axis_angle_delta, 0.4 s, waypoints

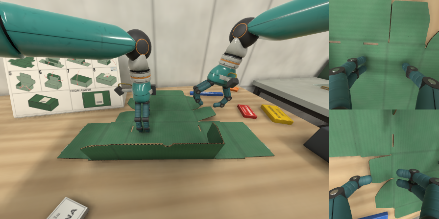R 561 -165 53, 0 24 -97, -2 97 24, 48, tips 0 -33 130, 12 32 131, -12 32 130. L 515 69 19, -1 0 -100, 100 1 -1, 80, tips 0 49 146, 12 -48 147, -12 -48 147. Base. Head 0 33. Camera 195 0 270, 84 0 -54, 0 -100 0

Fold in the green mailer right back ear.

right position: 0.2 -0.9 -3.1; rotation: -0.24 0.96 0.12 0.2; gripper: 4.8; thumb: 0.0 0.0 0.0; index: 0.0 0.0 0.1; middle: 0.0 0.0 0.1
left position: -0.3 0.1 -1.9; rotation: 0.28 -0.77 -0.58 0.7; gripper: 6.6; thumb: 0.0 -0.6 0.0; index: 0.0 0.5 0.1; middle: 0.0 0.5 0.2
base: 0.0 0.0 0.0
